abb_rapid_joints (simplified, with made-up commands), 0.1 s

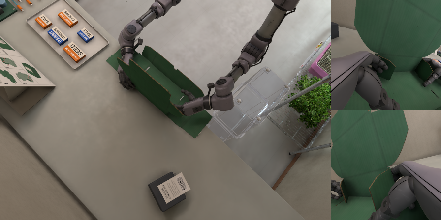R joints 16 -1 79 73 -47 -19, 608 -49 880, 16 89 -43, 94 0 35, 82, tips 22 -16 122, 24 81 126, 5 80 125, -14 87 122, -25 30 75. L joints 12 9 98 56 -67 15, 553 143 903, -5 -81 -59, -100 6 0, 83, tips 15 2 124, 25 -95 126, 5 -96 125, -15 -96 122, -37 -91 108. Torso joints 477. Base. Camera 975 252 1961, -31 -10 -95, -64 76 13
T_ROB_R: MoveAbsJ [16.1,-1.4,78.7,73.4,-47.0,-18.9], v10, fine, tool0;
T_ROB_R: g_MoveTo 82.1;
T_ROB_R: Set_thumb [22.3,-16.5,121.5];
T_ROB_R: Set_index [23.5,80.7,125.5];
T_ROB_R: Set_middle [5.0,80.4,125.4];
T_ROB_R: Set_ring [-14.4,87.4,121.7];
T_ROB_R: Set_little [-25.1,29.8,74.8];
T_ROB_L: MoveAbsJ [11.7,8.6,97.9,55.6,-67.4,15.4], v10, fine, tool0;
T_ROB_L: g_MoveTo 82.5;
T_ROB_L: Set_thumb [14.6,2.3,124.3];
T_ROB_L: Set_index [24.9,-94.6,125.6];
T_ROB_L: Set_middle [5.0,-95.9,125.4];
T_ROB_L: Set_ring [-15.2,-96.5,122.0];
T_ROB_L: Set_little [-37.3,-91.0,108.3];
Set_torso [477.1];
Set_base [0.0,0.0,0.0];

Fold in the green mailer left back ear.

T_ROB_R: MoveAbsJ [15.3,-0.6,76.4,78.6,-46.7,-23.4], v300, fine, tool0;
T_ROB_R: g_MoveTo 83.5;
T_ROB_R: Set_thumb [13.0,-20.6,119.6];
T_ROB_R: Set_index [22.9,76.9,125.4];
T_ROB_R: Set_middle [5.0,80.2,125.4];
T_ROB_R: Set_ring [-14.7,87.6,121.9];
T_ROB_R: Set_little [-25.1,30.7,78.2];
T_ROB_L: MoveAbsJ [12.1,3.9,97.7,52.5,-68.7,14.9], v200, fine, tool0;
T_ROB_L: g_MoveTo 82.7;
T_ROB_L: Set_thumb [14.8,2.2,124.7];
T_ROB_L: Set_index [24.9,-95.9,125.9];
T_ROB_L: Set_middle [5.0,-96.0,125.4];
T_ROB_L: Set_ring [-15.2,-96.3,122.1];
T_ROB_L: Set_little [-37.7,-94.4,106.6];
Set_torso [475.9];
Set_base [0.1,0.0,0.0];
